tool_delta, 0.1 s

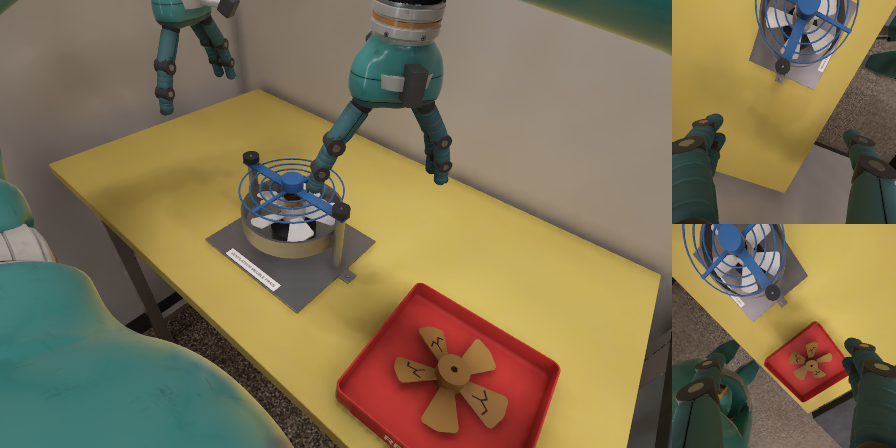R 65 240 346, 0 100 0, 97 0 26, 126, tips 0 -75 146, 12 74 147, -12 74 147. L -197 241 560, 1 100 0, -33 0 -94, 126, tips 0 75 145, 12 -74 147, -12 -74 147. Base. Camera 488, 4 68 73, 100 -7 0

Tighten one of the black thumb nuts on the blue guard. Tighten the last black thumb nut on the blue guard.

done
